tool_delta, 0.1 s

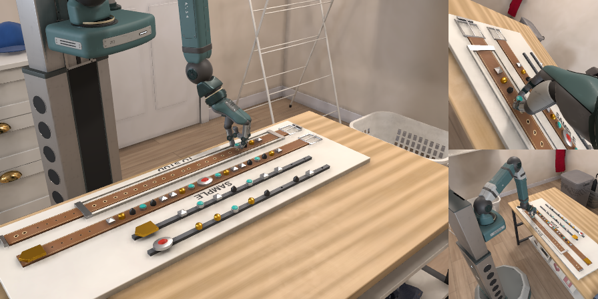R 40 620 1200, 1 100 -1, 88 -1 -48, 6, tips 15 31 125, 16 60 126, 7 44 68. Base. Camera 1382, 0 47 88, 100 0 0

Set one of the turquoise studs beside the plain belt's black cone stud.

R500500505500500500494t500506499i500495499m500500501
